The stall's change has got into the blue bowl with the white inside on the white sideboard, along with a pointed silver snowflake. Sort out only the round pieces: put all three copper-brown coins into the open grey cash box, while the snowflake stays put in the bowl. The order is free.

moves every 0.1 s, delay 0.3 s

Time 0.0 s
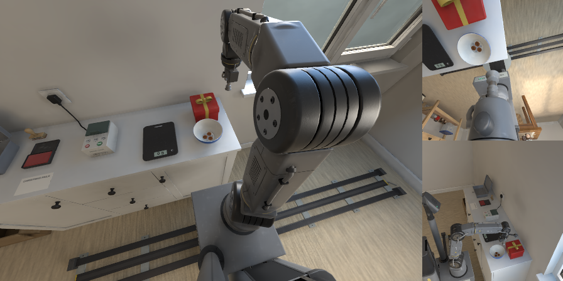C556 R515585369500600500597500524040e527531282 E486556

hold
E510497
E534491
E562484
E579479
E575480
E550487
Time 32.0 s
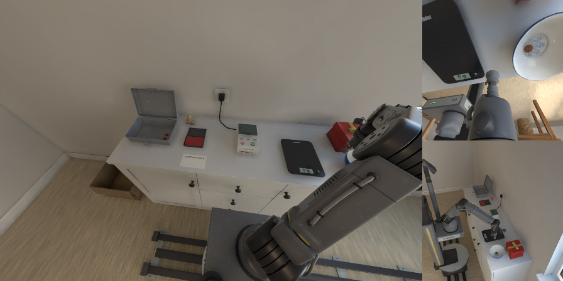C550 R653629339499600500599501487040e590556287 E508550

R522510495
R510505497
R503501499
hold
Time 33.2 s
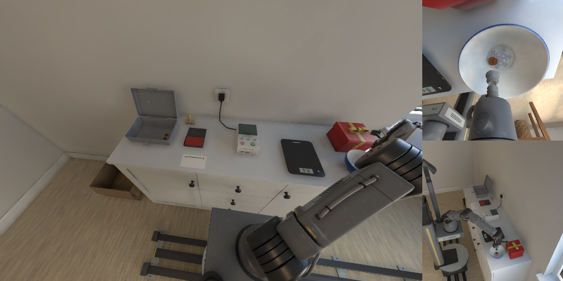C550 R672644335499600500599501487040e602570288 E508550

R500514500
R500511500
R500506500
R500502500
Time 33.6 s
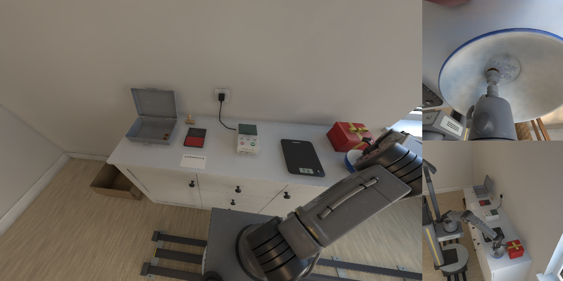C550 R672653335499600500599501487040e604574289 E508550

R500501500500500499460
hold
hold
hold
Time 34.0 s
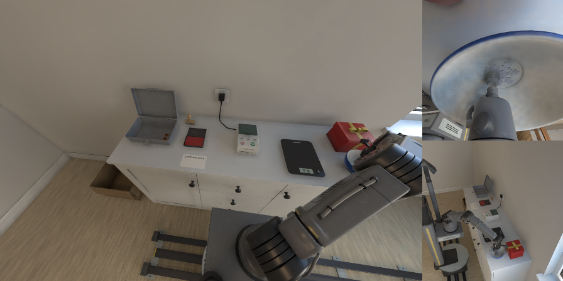C550 R672655335500600500599500487040e604574289 E508550

hold
hold
hold
hold
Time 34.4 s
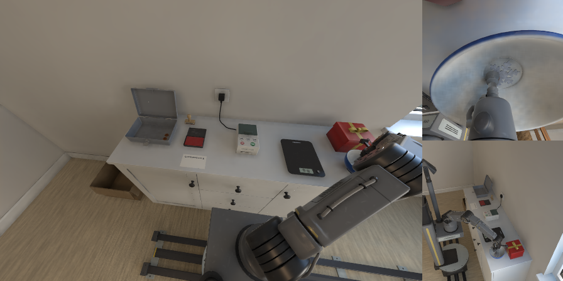C550 R672655335500600500599500487000e604574289 E508550

R500490500
R500478500
R497464501
R493456501
R481454503
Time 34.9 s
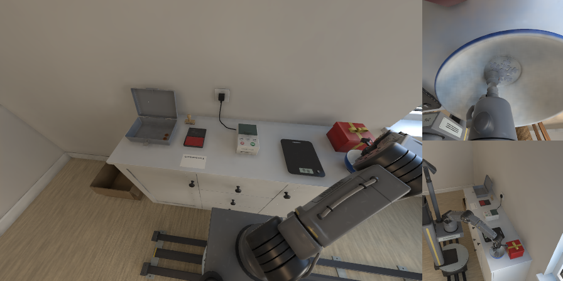C550 R672650335500600500599500487000e603572289 E508550

R470459506500500501500
R459471509501500501500
R451484510501500502500
R447493511501500502500
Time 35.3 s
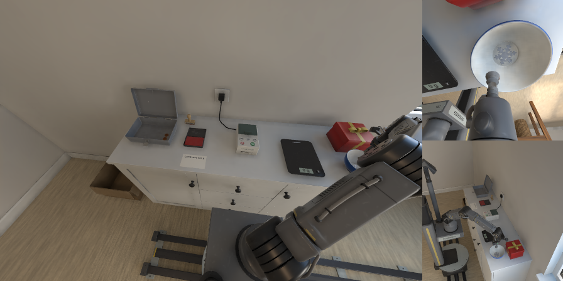C550 R664631337500600500599500487000e595561287 E508550

R447498510
R447500510501500501500
R446500511
R446500511501500502500
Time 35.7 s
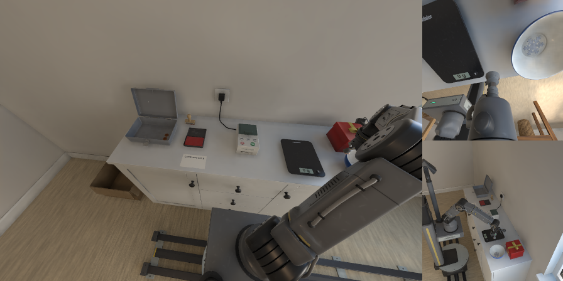C550 R641627341499600502599501486000e581549284 E508550

R447500511
R447500511501500501500
R447500511501500501500
R447500511501500501500
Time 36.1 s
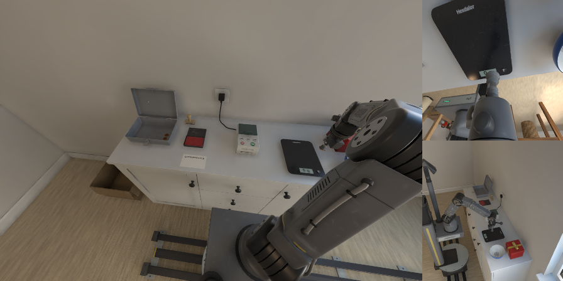C550 R617627346497600503599503486000e569542281 E508550

R447500511501500502500
R446499511
R447499510501500501500
R446500511
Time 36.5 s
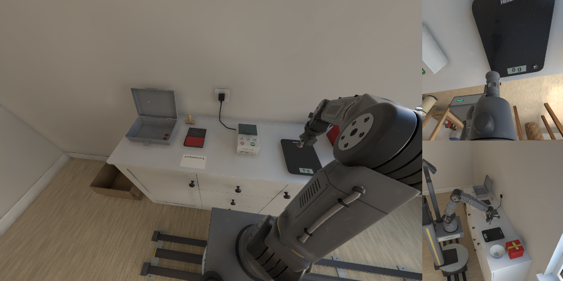C550 R594627351496600505599505486000e560538279 E508550

R447500511501500501500
R446500511501500502500
R447500510502500502500
R447500511
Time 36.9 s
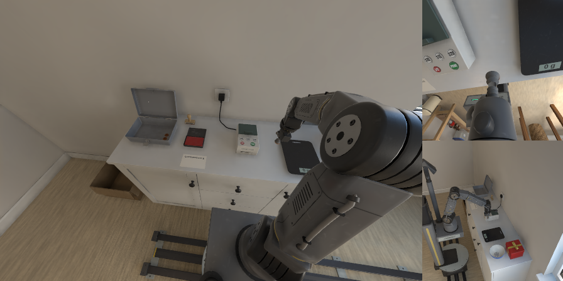C550 R570627355495600506599506486000e553536278 E508550

R447500511
R446500511501500501500
R446500510e495503510
R447499511501500501500
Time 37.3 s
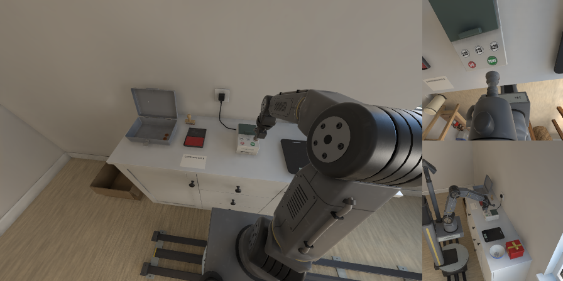C550 R546627360494600507599507486000e548536279 E508550

R448500511501500502500
R446500511
R446500511502500501500
R446500511
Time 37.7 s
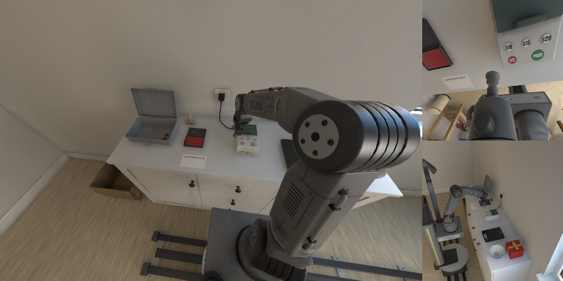C550 R522627365492599508599509486000e545538285 E508550

R447500510501500501500
R447500510501500501500
R447500511502500501500
R447500511
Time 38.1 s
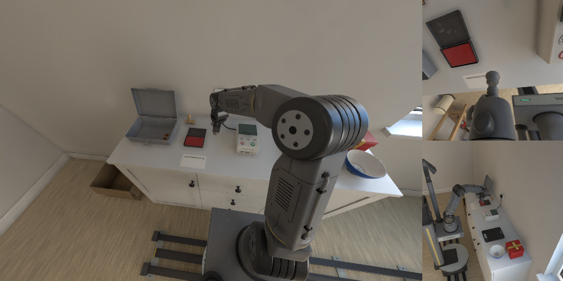C550 R498627369491599510599510486000e539542294 E508550

R447500511501500501500
R447499510501500502500
R447500510502500502500
R446501511
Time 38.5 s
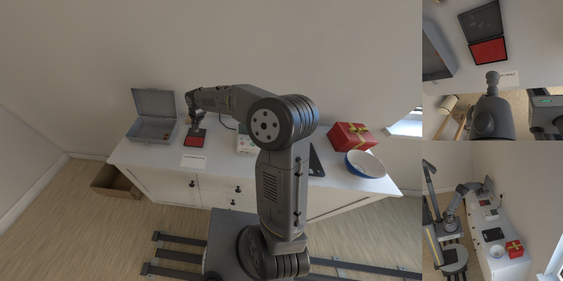C550 R474627374490599511598511487000e529548303 E508550

R446503511502499501500
R448507510
R449510510501500501500
R451513510
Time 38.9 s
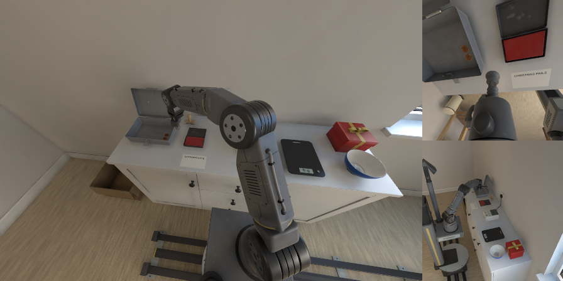C550 R451627379488598513598513487000e516559311 E508550

R456515509
R466513507
R478509505
R490503503
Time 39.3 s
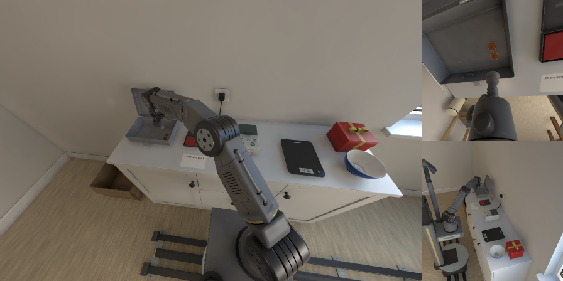C550 R429633383488598513598514487000e498578316 E508550

R497501501
hold
hold
hold
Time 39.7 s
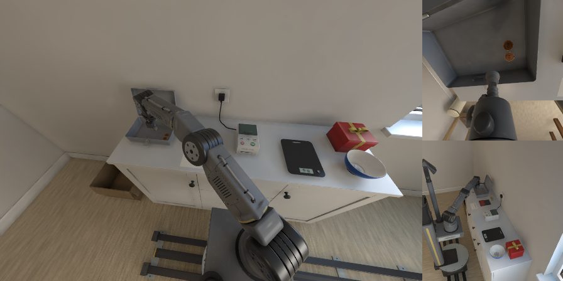C550 R423635384488598514598514487000e492587317 E508550

R500509500499500499500
R501519500
R500530500498500499500
R500534500498500499500
R499532500499500499500
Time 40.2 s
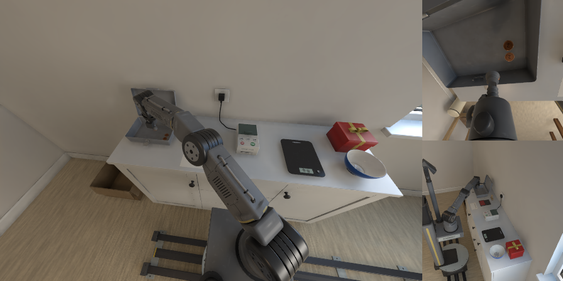C550 R423638384488598513598513487000e492588317 E508550

R500523500499500499500
R501516500
R500512500
R500506500
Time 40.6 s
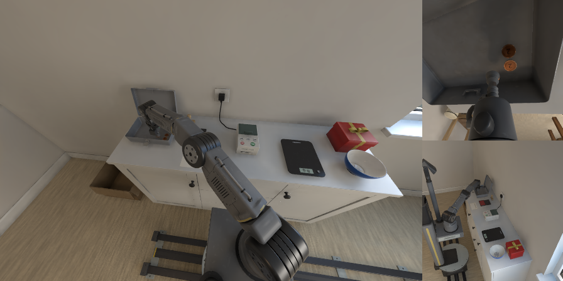C550 R423652384490599511598512487000e491595319 E508550

R500502500500500500530
R500501501
hold
R500500500
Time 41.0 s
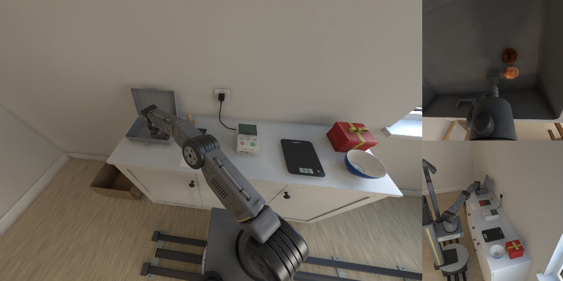C550 R423656384490599510599511487000e490596319 E508550

R500500500
hold
hold
hold
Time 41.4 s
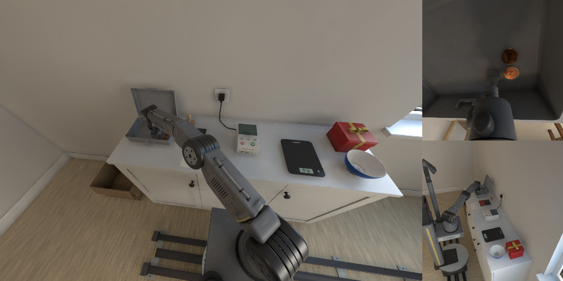C550 R423656384490599510599511487040e490596319 E508550

hold
R500490500501500500500
R500478500502500501500
R500464500502500502500
R501454499502500502500
R505450495502500501500e512471495
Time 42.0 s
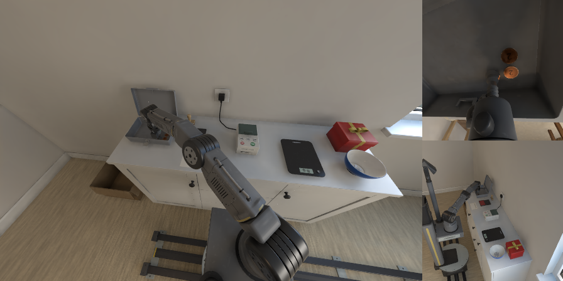C550 R423652384490599511599511487040e491593318 E508550

R509450490500500500500
R514458485495500496500
R516468481490500492500
R514479484491500492500
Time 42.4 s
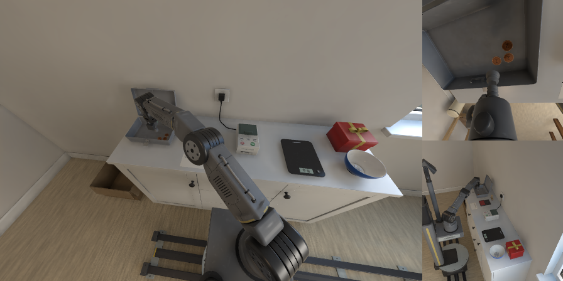C550 R425633383488598514598514487040e495581316 E508550

R510488488494500494500
R505495494
R502499498498500499500
hold
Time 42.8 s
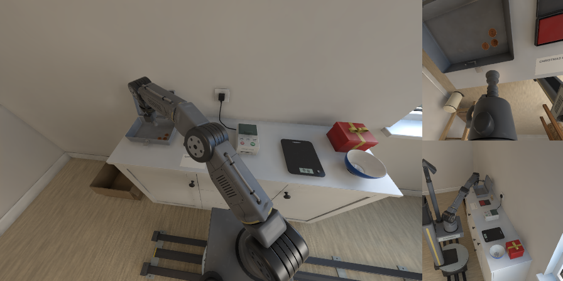C550 R431620376497600503599503486040e495578314 E508550

hold
hold
hold
hold
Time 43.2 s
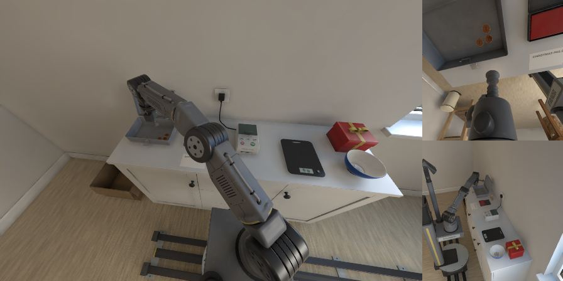C550 R432619375499600501599501486040e495578314 E508550

hold
hold
hold
hold
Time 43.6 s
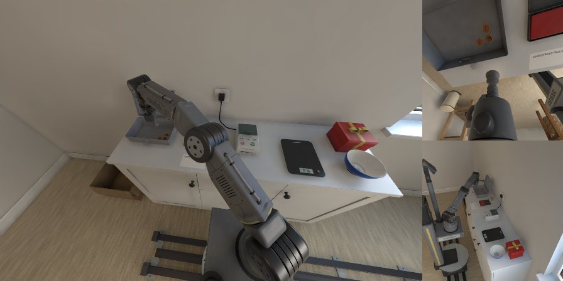C550 R432619375499600501599501486040e495578314 E508550

hold
hold
hold
hold
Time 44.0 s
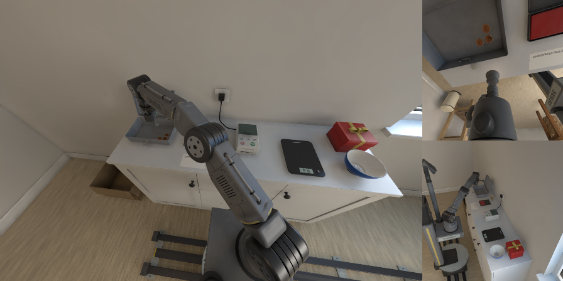C550 R432619375499600501599501486040e495578314 E508550

done
